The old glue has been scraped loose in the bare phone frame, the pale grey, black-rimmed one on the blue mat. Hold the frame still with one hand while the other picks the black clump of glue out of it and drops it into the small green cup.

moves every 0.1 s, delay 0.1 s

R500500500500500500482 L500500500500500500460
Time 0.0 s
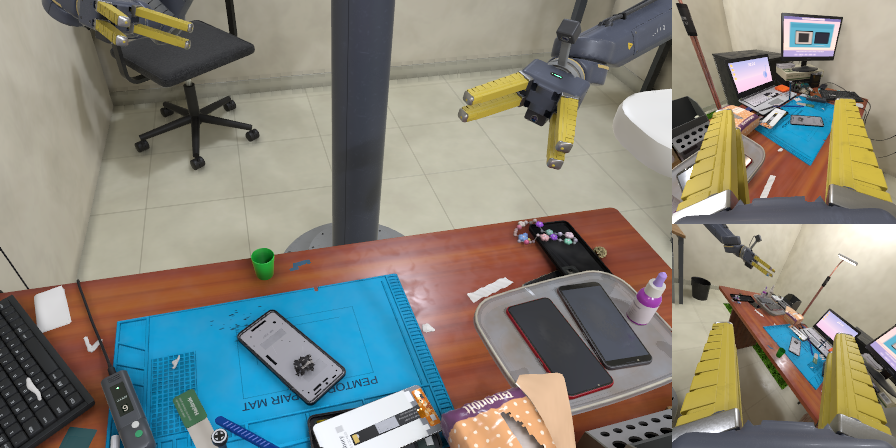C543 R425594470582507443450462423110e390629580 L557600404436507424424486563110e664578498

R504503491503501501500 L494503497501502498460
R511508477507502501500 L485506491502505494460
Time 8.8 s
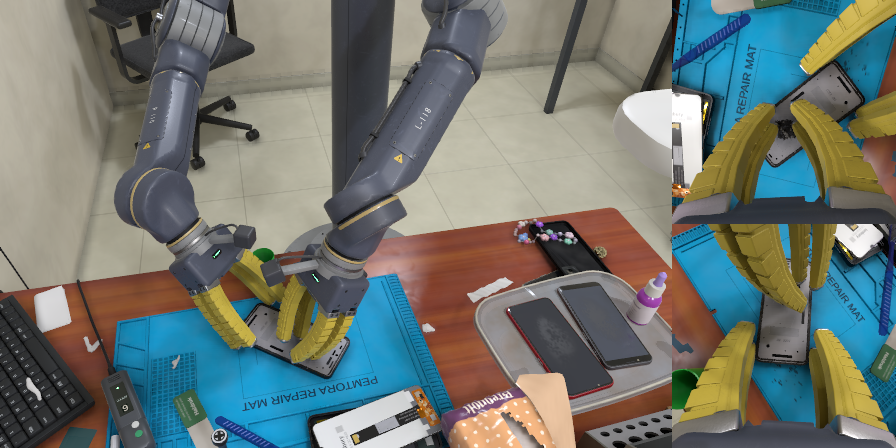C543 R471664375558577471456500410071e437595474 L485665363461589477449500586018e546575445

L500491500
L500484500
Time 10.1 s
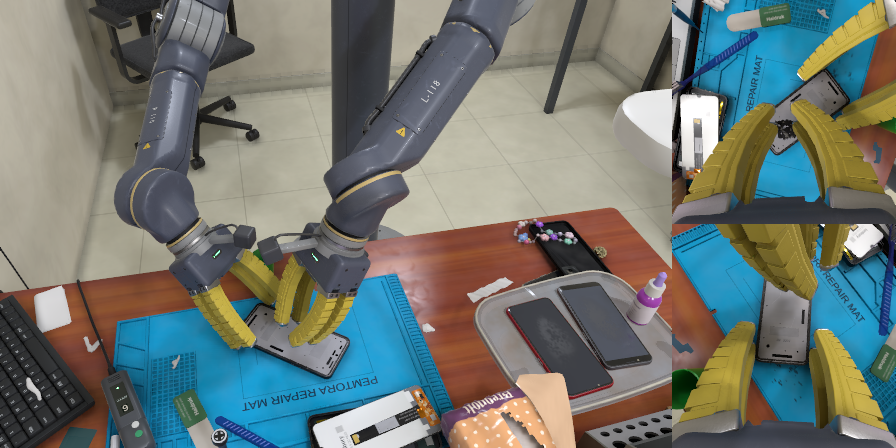C543 R471664375558577471456500410071e437595474 L485655363461589476449500586019e552564440

L509492520492501513500
L506491525492501515500
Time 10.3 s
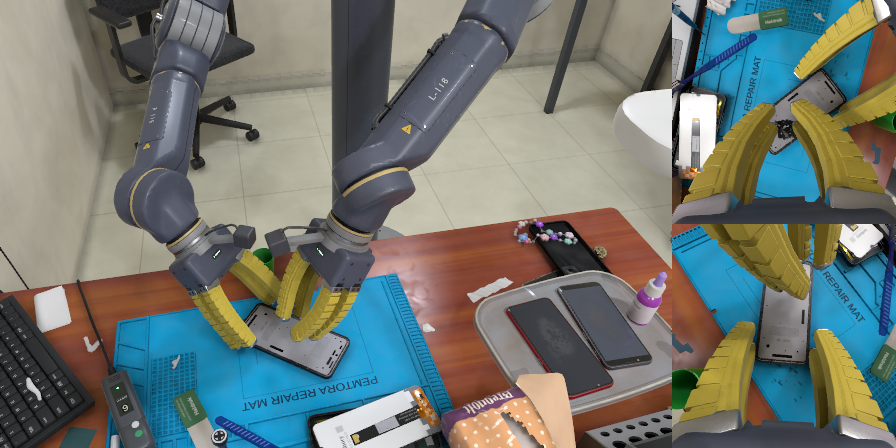C543 R471664375558577471456500410071e437595474 L486654366456586472448501586019e561561438

L504492527492501516500
L502492528492501516500e516476497
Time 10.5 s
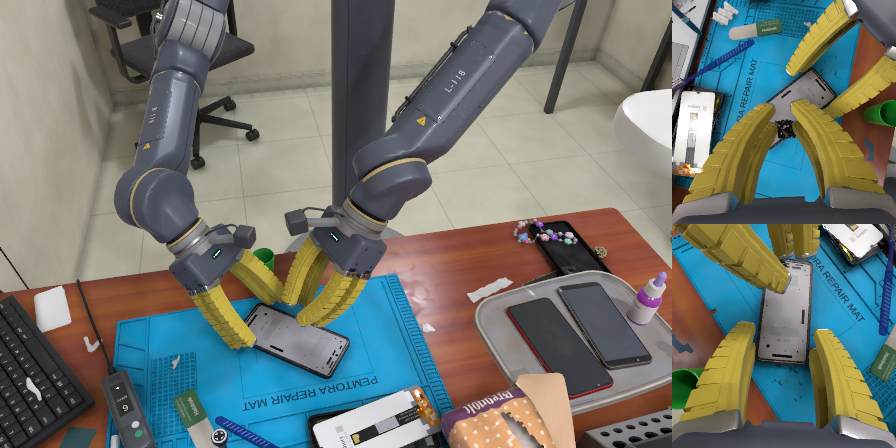C543 R471664375558577471456500410071e437595474 L488652371448579467449501586019e570555437

L500493529492501516500e509482498
L496493528491500516500e509494500
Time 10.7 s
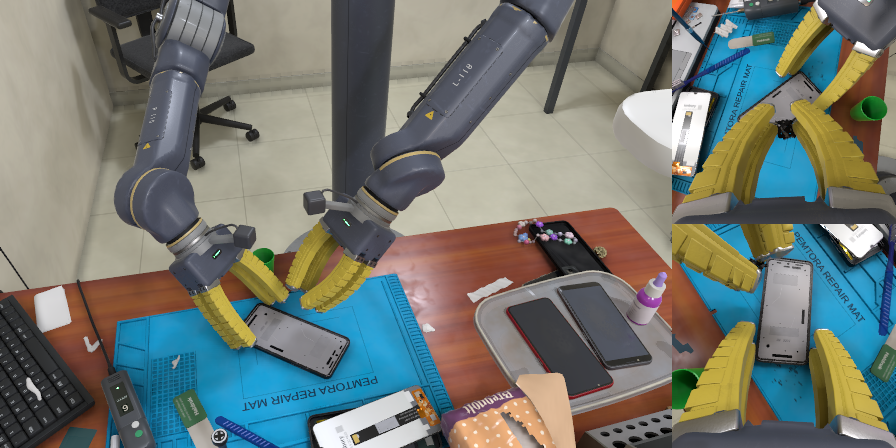C543 R471664375558577471456500410071e437595474 L488651377439570463449500586019e574550436

L493495527493495512500e501498500
L489496525495489508500e490496500
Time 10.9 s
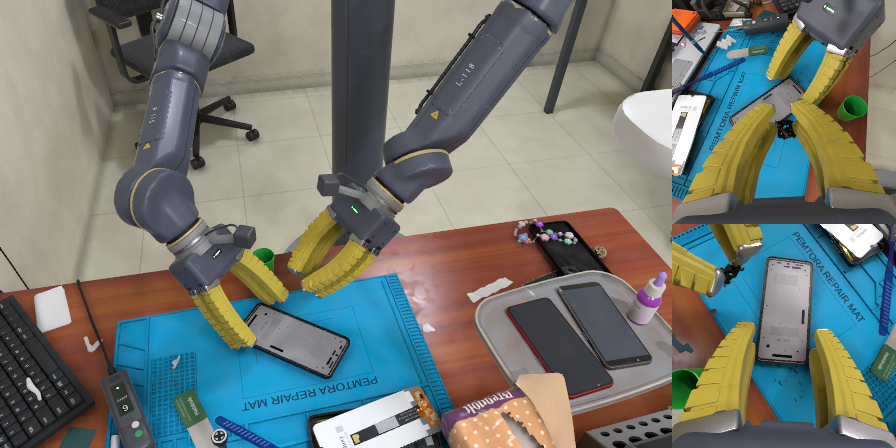C543 R471664375558577471456500410071e437595474 L488649383431560459449500586019e575548436

L486497523496485504500e479496500
L484498520497483502500e472498500
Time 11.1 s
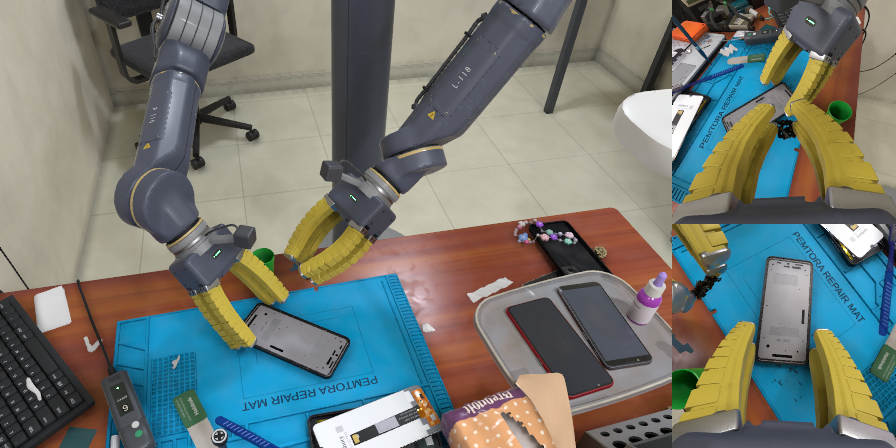C543 R471664375558577471456500410071e437595474 L485648388431554452443500582019e573547436

L481500518498482502500e468503501
L479501516498482502500e467510503
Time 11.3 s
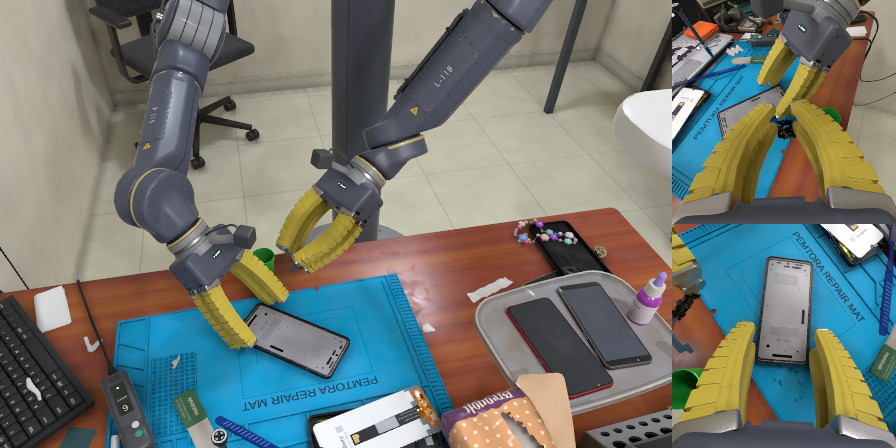C543 R471664375558577471456500410071e437595474 L482648393436552443434500575019e568546436

L477503513497482502500e468517505
L476503510497482501500e469523506
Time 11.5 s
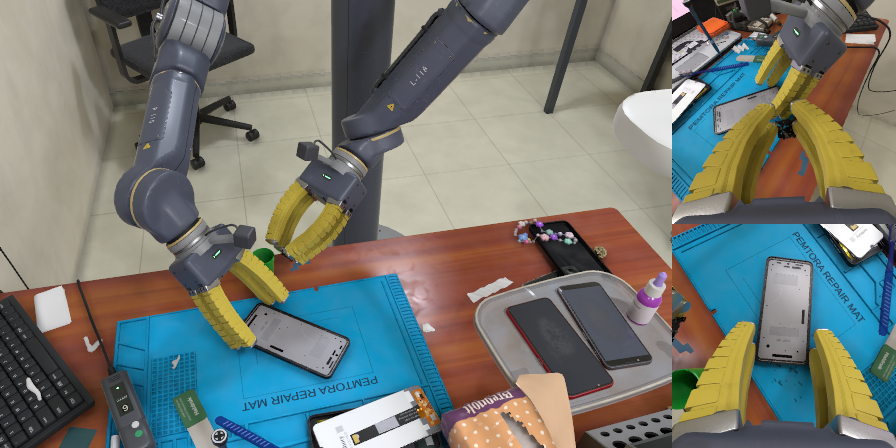C543 R471664375558577471456500410071e437595474 L478648396443550435424500566019e561548437

L478506508498485501500e476526507
L482507505499489501500e484526507
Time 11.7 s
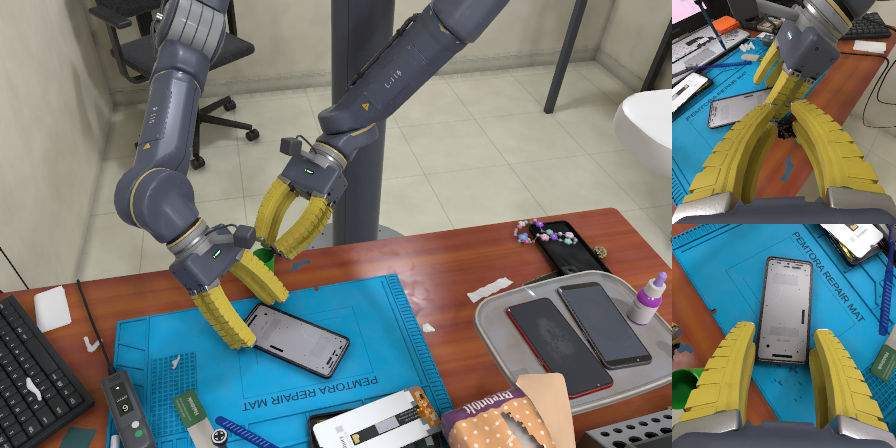C543 R471664375558577471456500410071e437595474 L473649398452548427417501555019e555553438

L487508502e493522505
L492507500499498501500e499517504
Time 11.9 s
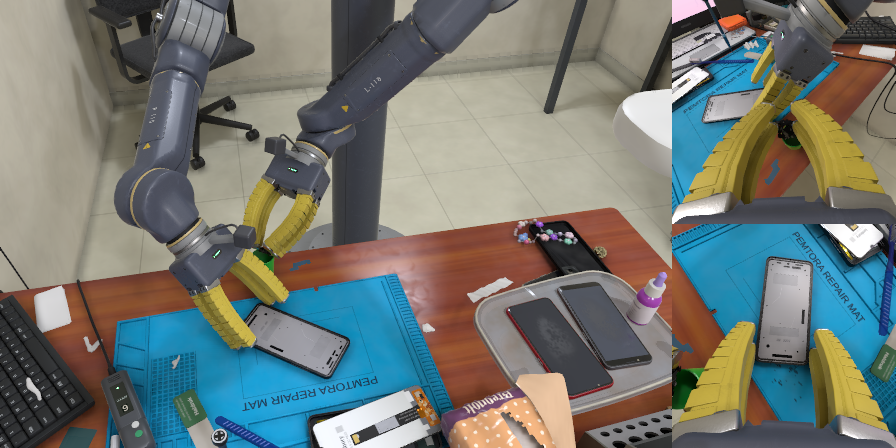C543 R471664375558577471456500410071e437595474 L469650400458548423412501548019e551558439

L496504499
hold
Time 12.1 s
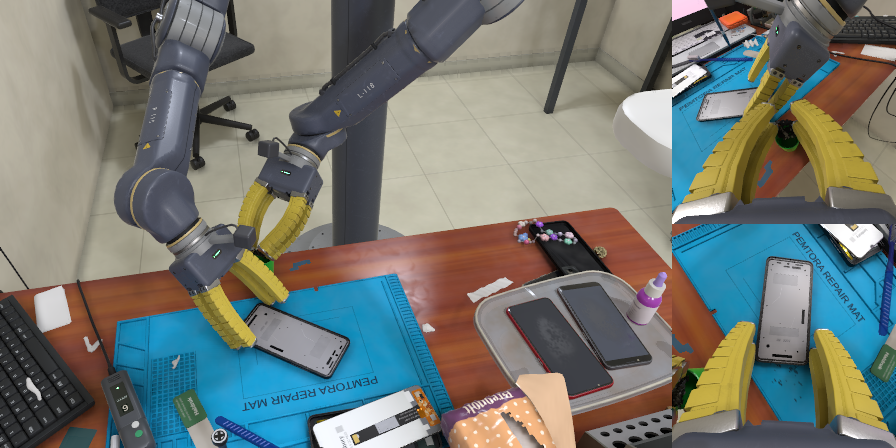C543 R471664375558577471456500410071e437595474 L467652400459547422411500546019e551562440

L500500500
hold
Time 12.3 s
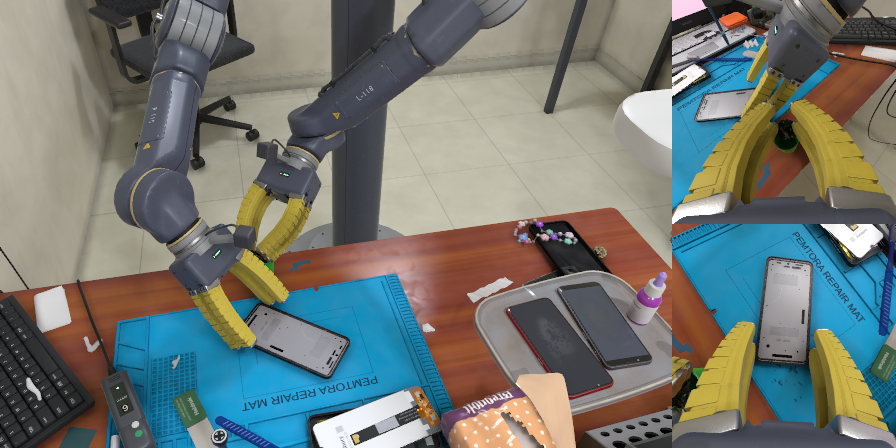C543 R471664375558577471456500410071e437595474 L467652400459547421411500546019e551563440

L500500500500500500519
hold
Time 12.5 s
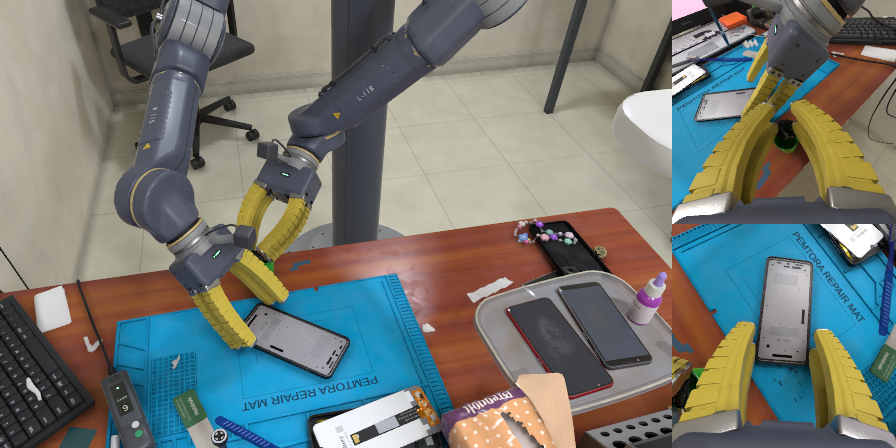C543 R471664375558577471456500410071e437595474 L467652400459547421411500546019e551563440

hold
hold
hold
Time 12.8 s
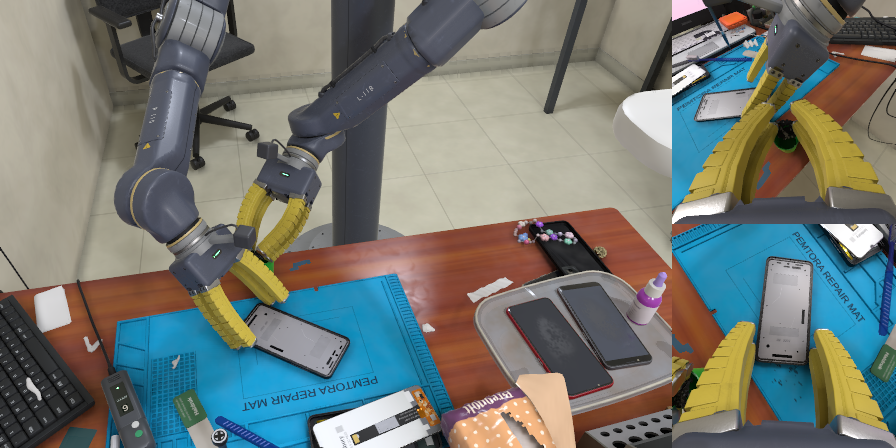C543 R471664375558577471456500410071e437595474 L467652400459547421411500546019e551563440

hold
hold
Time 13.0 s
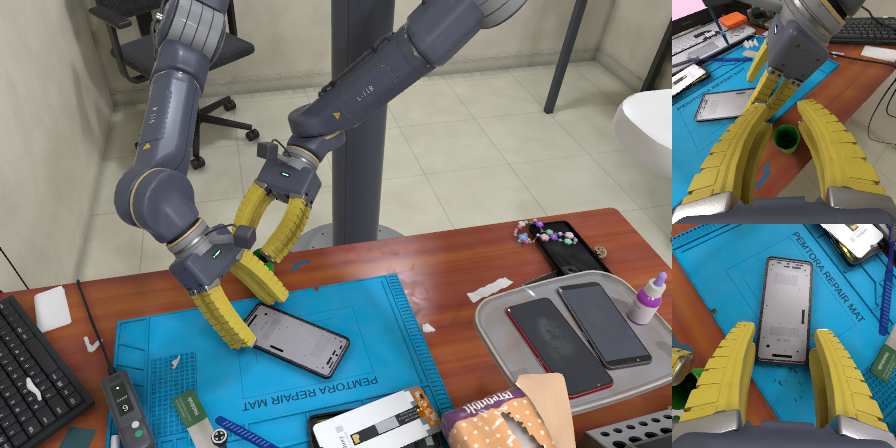C543 R471664375558577471456500410071e437595474 L467652400459547421411500546039e551563440

hold
hold
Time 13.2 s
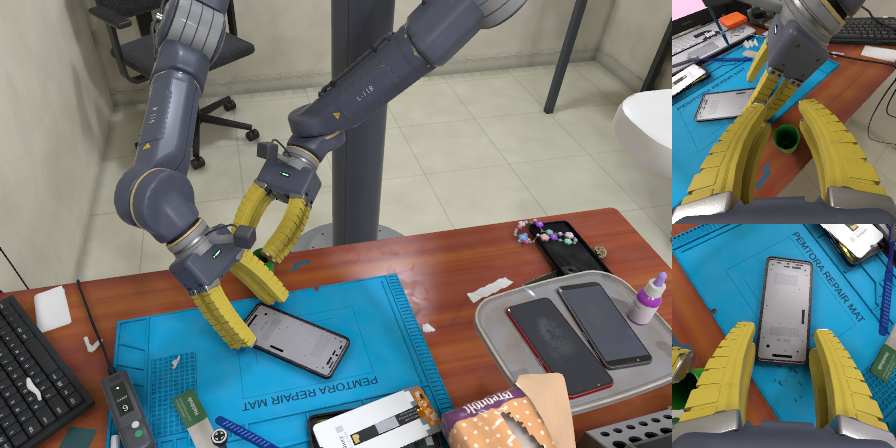C543 R471664375558577471456500410071e437595474 L467652400459547421411500546039e551563440

hold
hold
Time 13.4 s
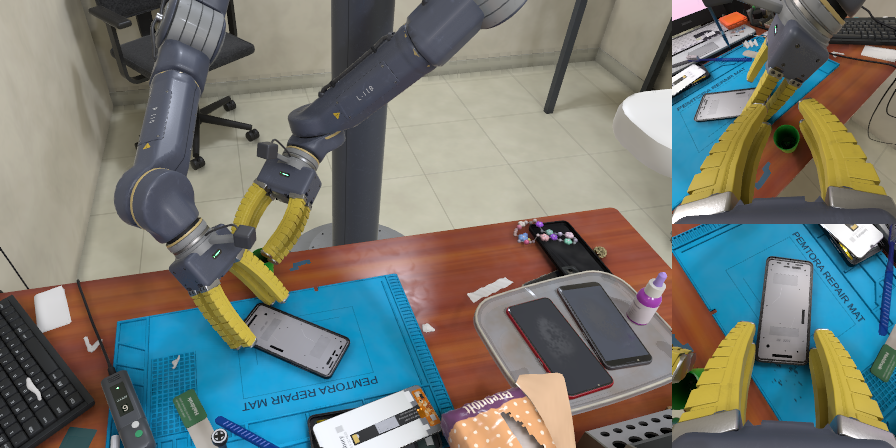C543 R471664375558577471456500410071e437595474 L467652400459547421411500546039e551563440

hold
hold
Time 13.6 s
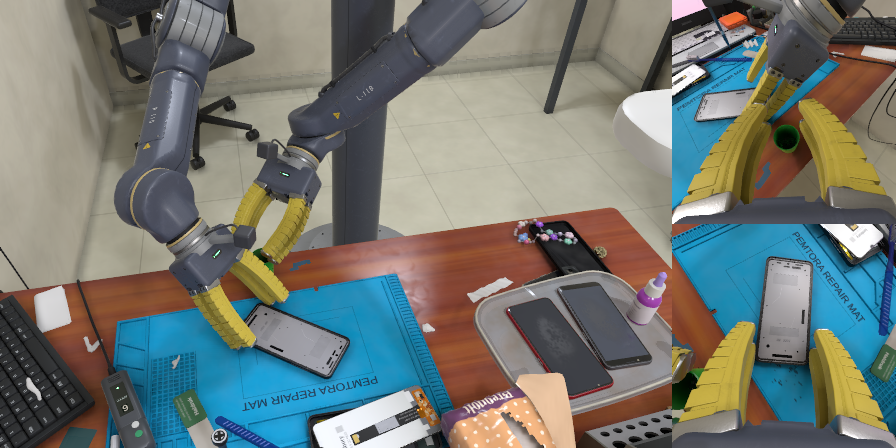C543 R471664375558577471456500410071e437595474 L467652400459547421411500546039e551563440

hold
hold
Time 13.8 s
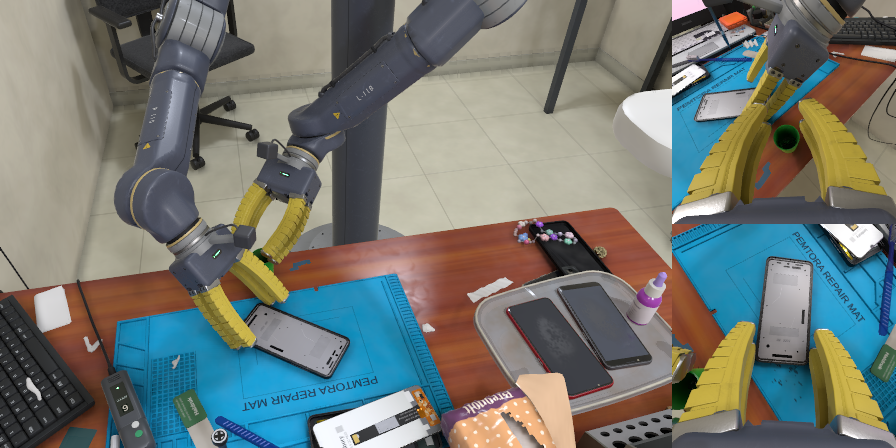C543 R471664375558577471456500410071e437595474 L467652400459547421411500546039e551563440

hold
hold
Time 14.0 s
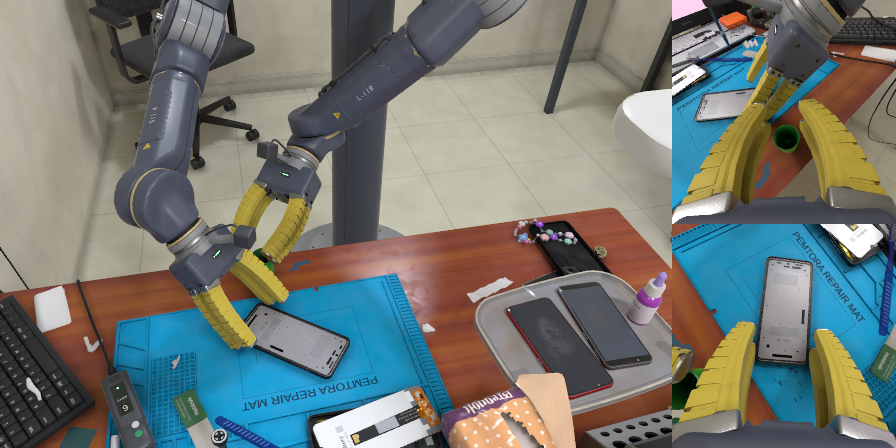C543 R471664375558577471456500410071e437595474 L467652400459547421411500546039e551563440

hold
hold
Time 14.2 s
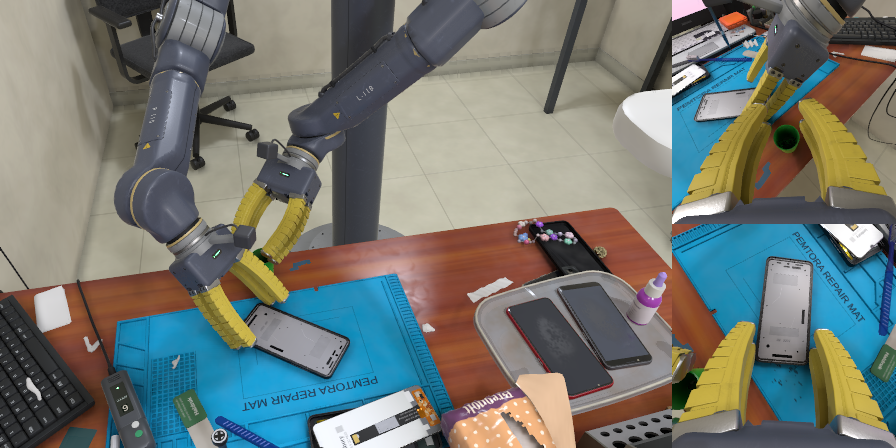C543 R471664375558577471456500410071e437595474 L467652400459547421411500546039e551563440

R500501499500502500500 L507490504500500500540e516499497
R501501498500504500500 L515479508501501500540e532497494
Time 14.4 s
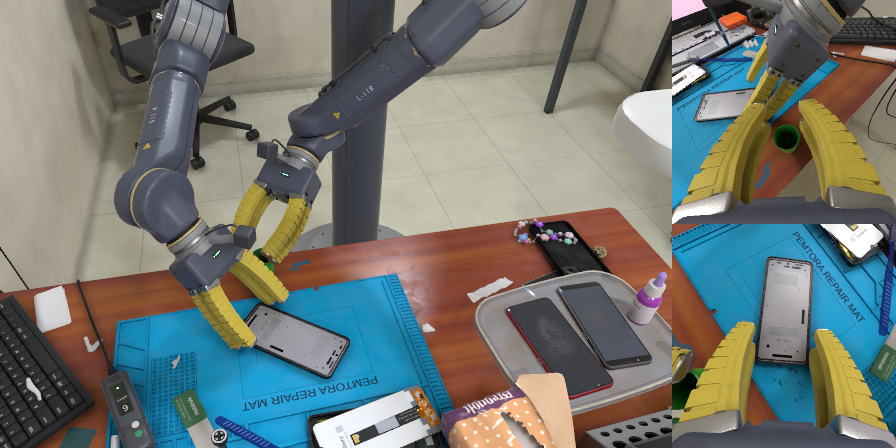C543 R471664375557577471455500411071e437595474 L467652400459547421411500546039e551563440

R502501497500507500500 L525470509502503499540
R503501496500510500500 L531467509503506498540
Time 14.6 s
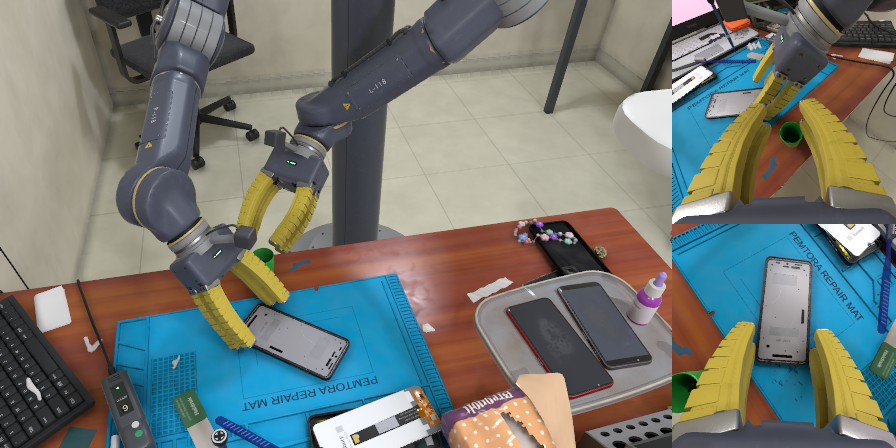C543 R471664374556577469452500412072e436596475 L471647402459547422412500547045e557562439

R504501495500513500500 L536466508504509497500e549460493
R505502494499515499500 L538468507505510497500e541447495
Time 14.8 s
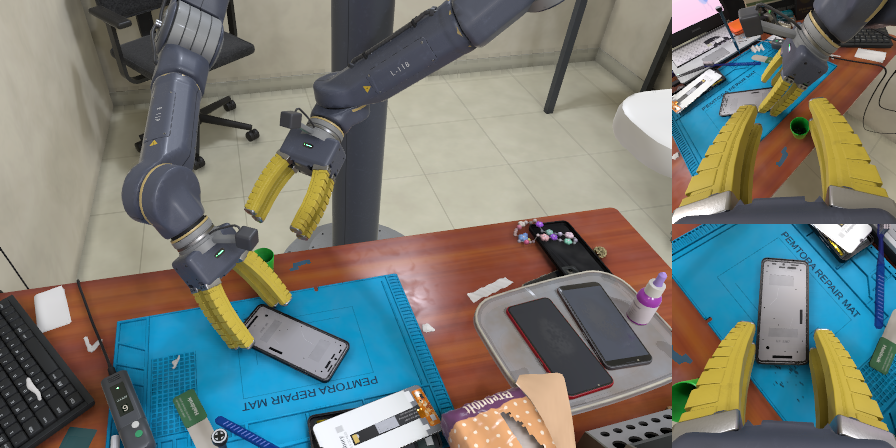C543 R471664373554577466446500416071e435599477 L478639404456550425414501551071e566556437

R504503494499513499500 L534474506505509497500e522440498
R503503496500511499500 L527480505504507497500e511447501
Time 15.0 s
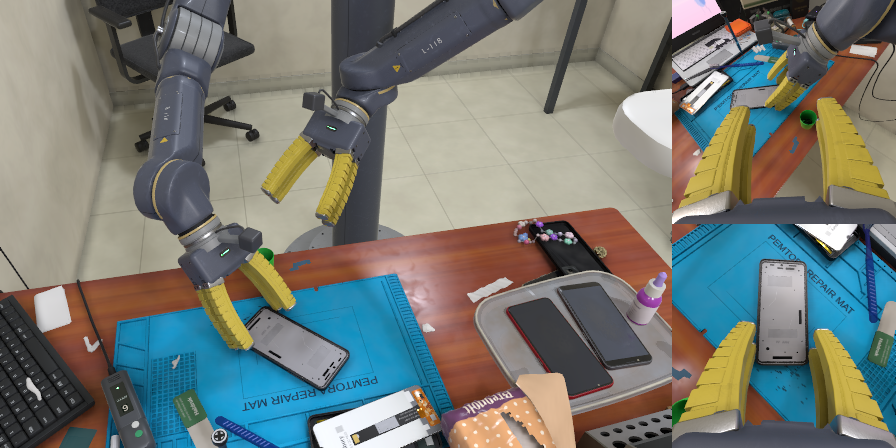C543 R472664372550577460437500422071e434603480 L486633405452553431418500557081e575545436

R503503497500508500500 L519487502503504498500e507464502
R503503498500505500500 L512493501503502499500e505479502
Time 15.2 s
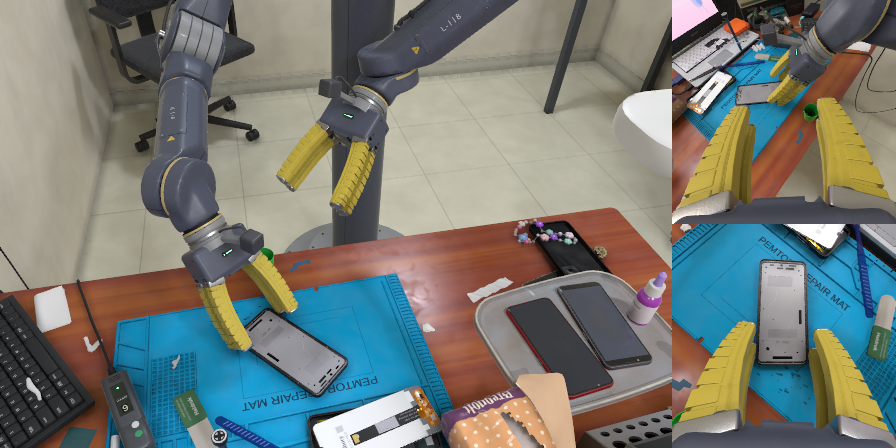C543 R472664371547577456432500427071e434605481 L491629406450556434421501561081e578534436

L505497500
hold
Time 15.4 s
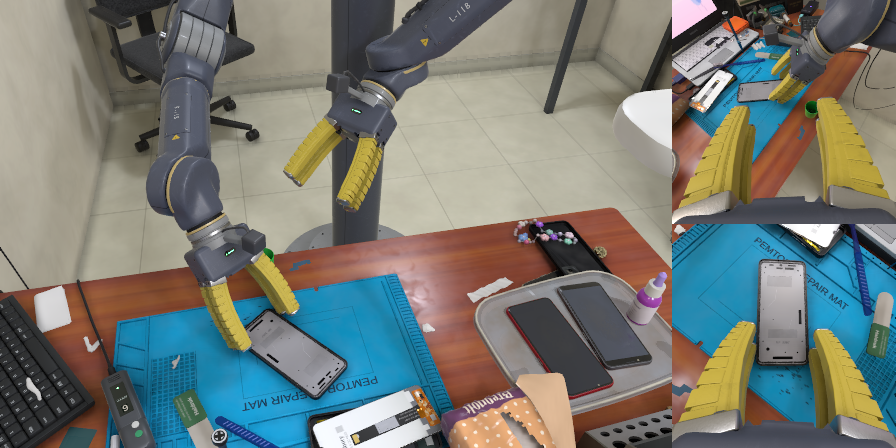C543 R472664371545577455430499428071e434606482 L493628407449557436422500562081e579529436

hold
hold
R502503500500500499524
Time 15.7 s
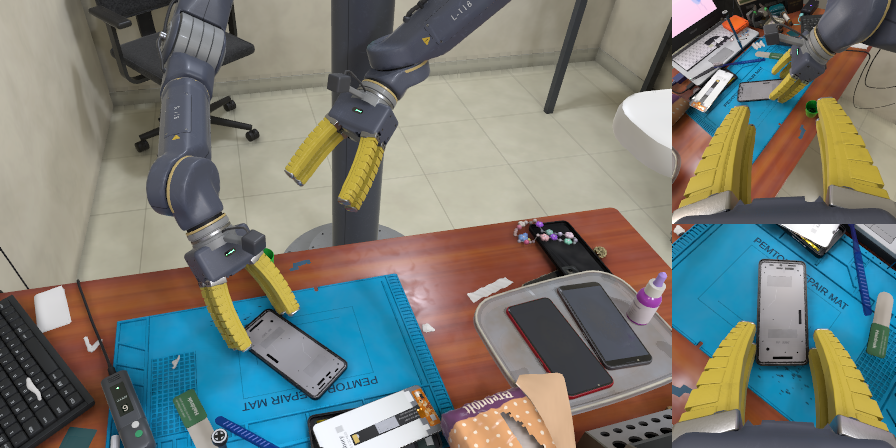C543 R472664371545577455430500428071e434606482 L493628407449557436422500562081e579529437

hold
hold
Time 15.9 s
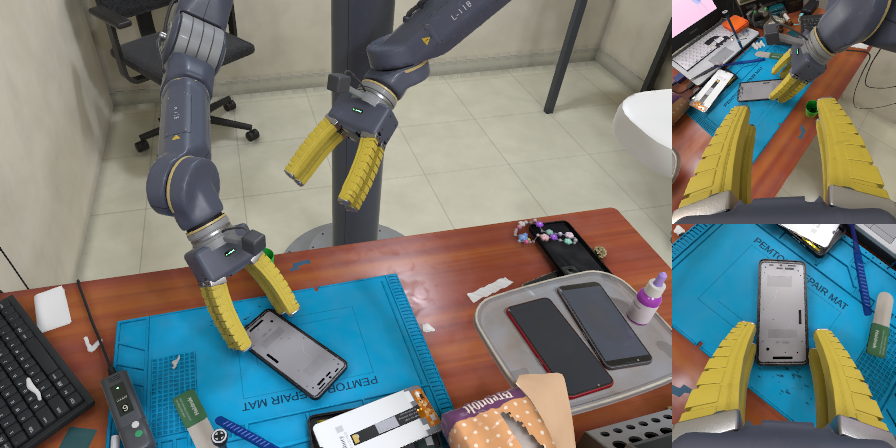C543 R472664371546577455430500428071e434606482 L493628407449557436421500562081e579529437

hold
hold
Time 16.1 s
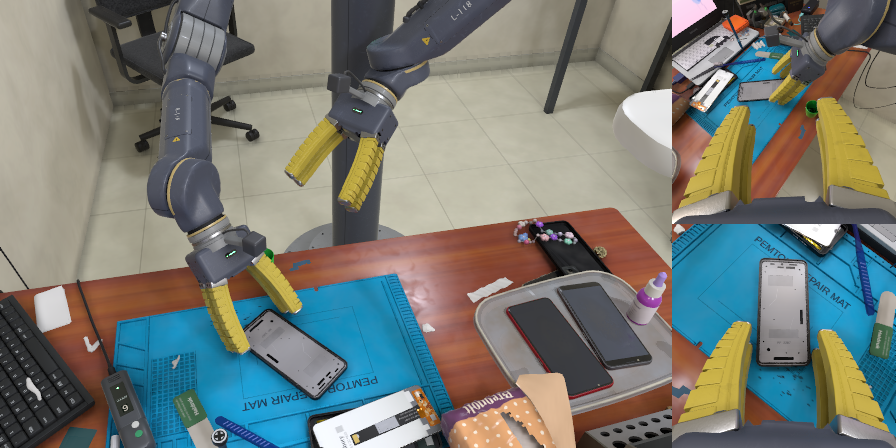C543 R473665371546577455430500428085e435606482 L493628406449557436421500562081e579529437

L500500500
R499495500
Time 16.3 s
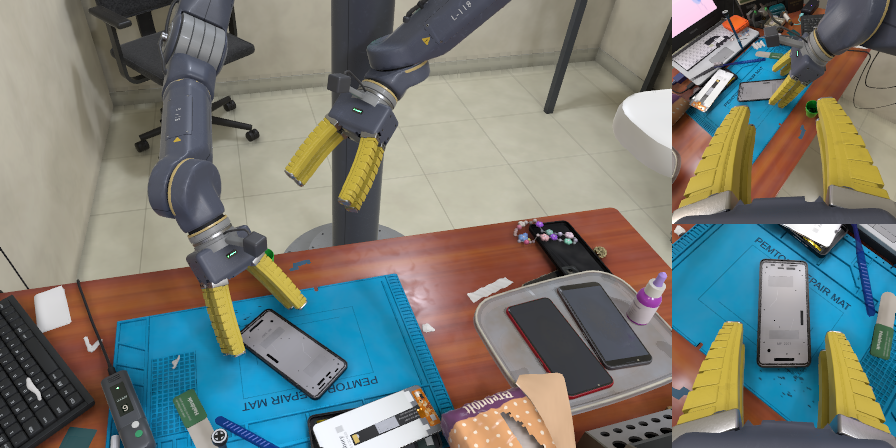C543 R473665371546577455430500428095e435606482 L493628406449557436421500562081e579529437

R498487501
R495477503e487503505
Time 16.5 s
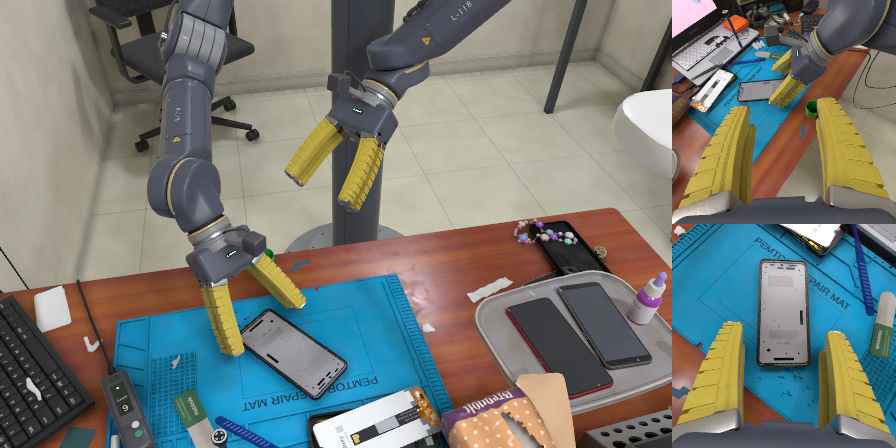C543 R473664371546577455430500429095e435606482 L493628406449557436421500562081e579529437

R489467507
R483462511
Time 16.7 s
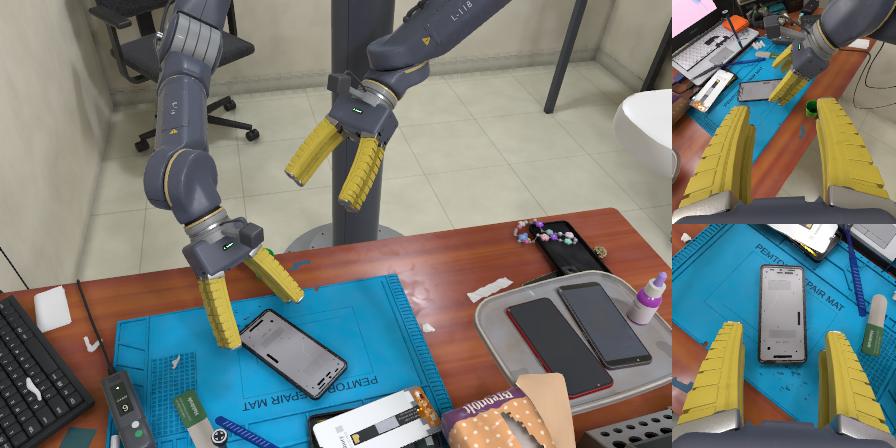C543 R472660372546577455430500429095e432606483 L493628406449557436421500562081e579529437

R479463513
R477465515
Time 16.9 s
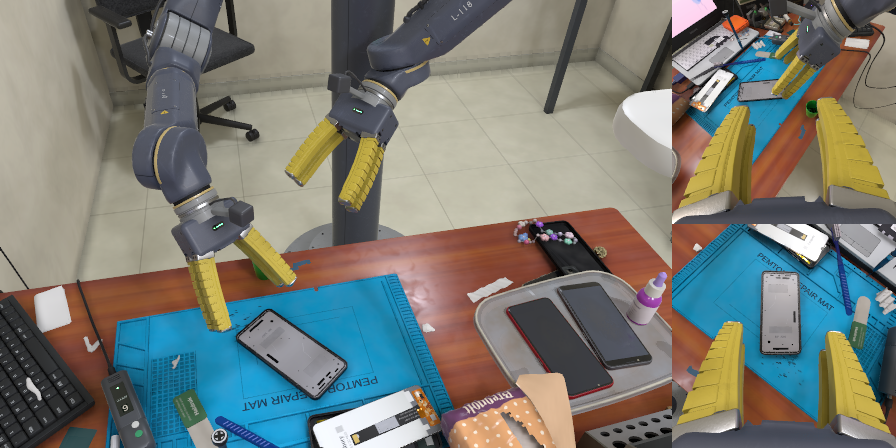C543 R468651374546577455430500429095e425606485 L493628406449557436421500562081e580529437

R475467517
R476471516e472497511
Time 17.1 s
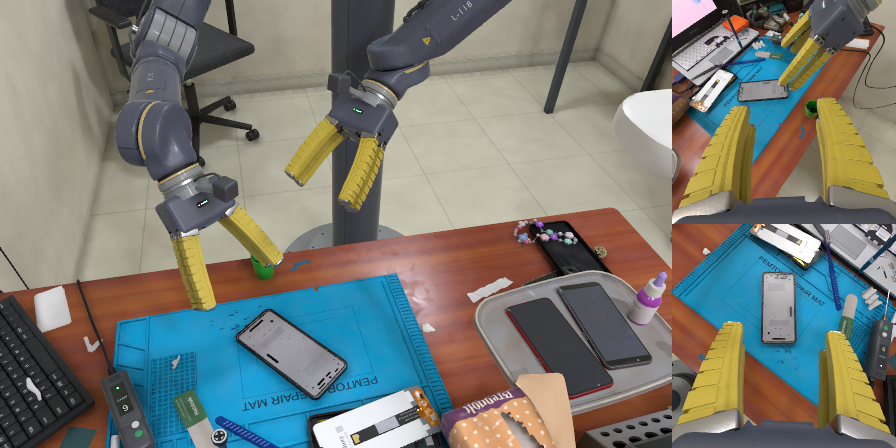C543 R464644377545577455430499429095e418606488 L493628406449557436421500562081e580529437

R480477514
R486485509
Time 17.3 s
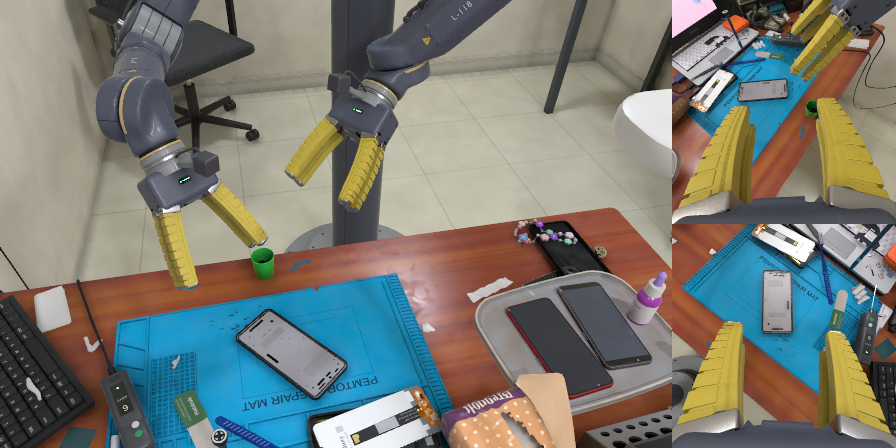C543 R458637380545577455430499429095e412605490 L493628406449557436422500562081e580529437

R493493504
hold
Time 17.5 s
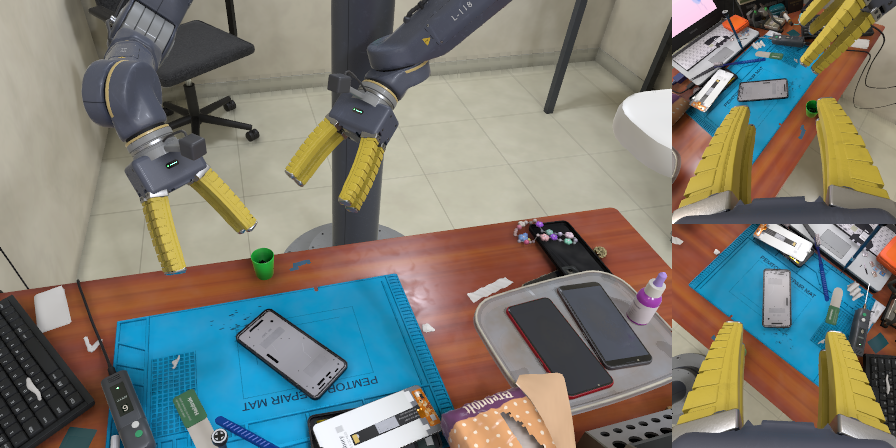C543 R455634383546577455430500429095e408604492 L493628406449557436421500562081e580529437

hold
hold
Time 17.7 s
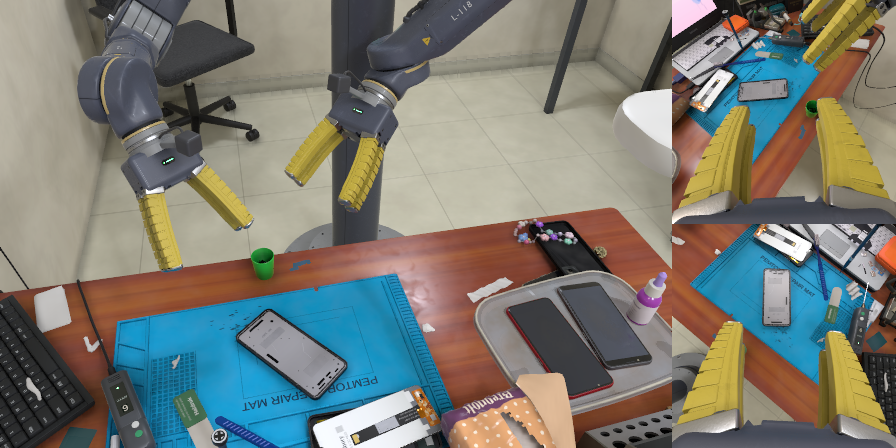C543 R455633383546577455430500429095e408604492 L493628406449557436421500562081e580529437

hold
hold
